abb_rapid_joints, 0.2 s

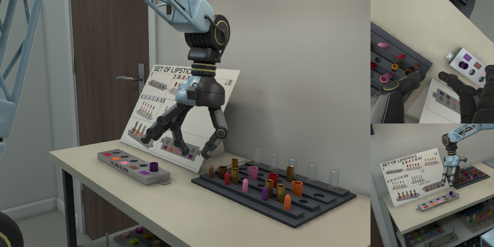R joints -13 13 -5 107 3 68 -112, 595 84 85, -12 1 -99, -46 88 7, 30, tips 0 -28 175, 30 121 160, 0 25 178, -30 121 160. Torso joints 249. Camera -8 -517 327, 67 71 -21, 73 -69 0
MoveAbsJ [-12.9,12.6,-5.5,106.6,2.8,67.7,-111.6], vmax, fine, tool0;
g_MoveTo 30.0;
Set_thumb [0.0,-28.0,175.3];
Set_index [30.3,121.3,159.5];
Set_middle [0.0,25.3,177.8];
Set_ring [-30.3,120.7,160.3];
Set_torso [248.9];

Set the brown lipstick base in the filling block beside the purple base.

MoveAbsJ [-10.1,17.0,-6.8,101.3,1.3,71.3,-114.8], vmax, fine, tool0;
g_MoveTo 30.4;
Set_thumb [0.0,-28.2,176.1];
Set_index [30.3,123.7,157.9];
Set_middle [0.0,25.4,177.7];
Set_ring [-30.3,124.1,157.4];
